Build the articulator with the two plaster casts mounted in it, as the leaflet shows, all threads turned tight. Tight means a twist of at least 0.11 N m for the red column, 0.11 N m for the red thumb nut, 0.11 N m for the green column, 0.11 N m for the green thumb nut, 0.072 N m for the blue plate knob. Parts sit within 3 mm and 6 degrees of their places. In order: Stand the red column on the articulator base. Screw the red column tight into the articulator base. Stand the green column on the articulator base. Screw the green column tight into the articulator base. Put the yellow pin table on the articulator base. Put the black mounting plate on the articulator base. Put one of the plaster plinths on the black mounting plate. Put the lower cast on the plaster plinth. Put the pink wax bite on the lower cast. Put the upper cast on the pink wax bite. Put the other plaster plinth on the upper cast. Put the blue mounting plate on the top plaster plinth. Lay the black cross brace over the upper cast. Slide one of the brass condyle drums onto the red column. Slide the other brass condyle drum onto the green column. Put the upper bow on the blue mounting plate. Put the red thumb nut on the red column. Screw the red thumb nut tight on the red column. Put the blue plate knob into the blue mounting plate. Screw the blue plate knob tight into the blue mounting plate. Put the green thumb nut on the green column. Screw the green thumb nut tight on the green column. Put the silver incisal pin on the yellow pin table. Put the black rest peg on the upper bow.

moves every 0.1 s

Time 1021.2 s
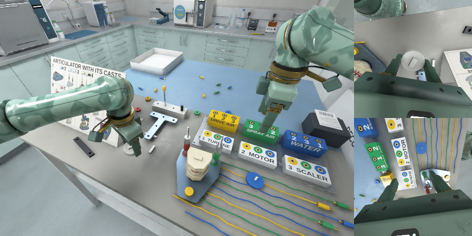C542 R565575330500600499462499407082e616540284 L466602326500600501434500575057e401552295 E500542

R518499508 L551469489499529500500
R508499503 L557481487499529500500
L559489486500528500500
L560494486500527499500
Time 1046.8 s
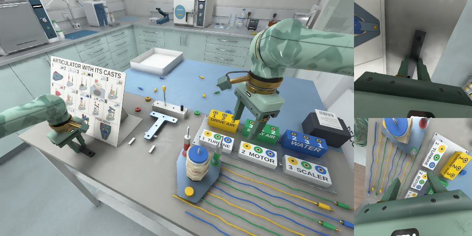C542 R549578325500600500480500598070e610525287 L403628344500600500454500411021e381557277 E500542

hold
hold
hold
R506498501 L500491499500500500490
R514497504 L500480499
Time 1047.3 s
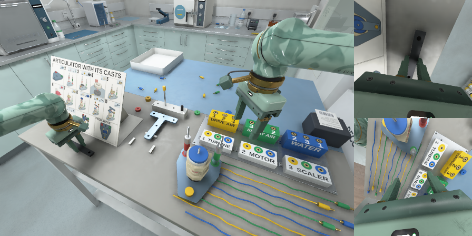C542 R551578326500600500480500598070e611525286 L403626344500600501454501411021e381556277 E500542

R525496508 L502464500
R533494510 L504452500e496477500
R535494511 L508445499499499500500
R531495510 L513444498
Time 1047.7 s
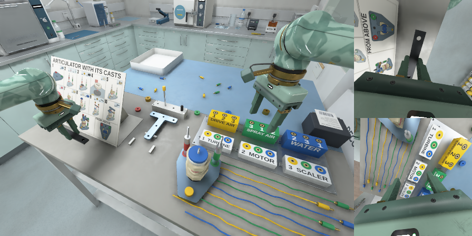C542 R565576330500600500480500598070e617526282 L405605344500600501455501411021e379548276 E500542

R523496507 L523447498499499500500
R514497504 L533451498
R506498502 L543461498500499500500
L550470497500499500500
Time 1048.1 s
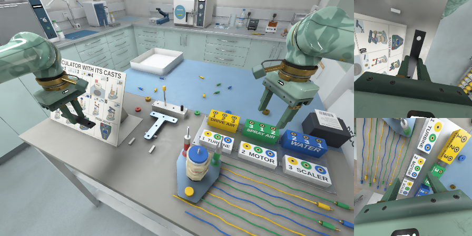C542 R570575332500600500480500598070e619527279 L421586343500600501456500410021e382538281 E500542

L555480496499499500500
L558488496
L558495497500499499500
L560498497
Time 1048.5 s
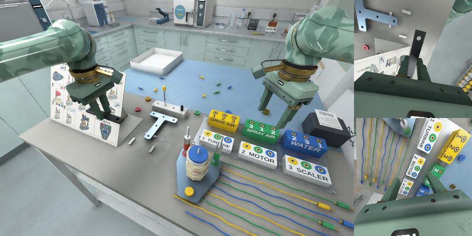C542 R570575332500600500480500598070e619527279 L446581341500600500457500410021e393533290 E500542

L560500496500499499500
L559500495500498500500
L559499495
L559499496500499499500
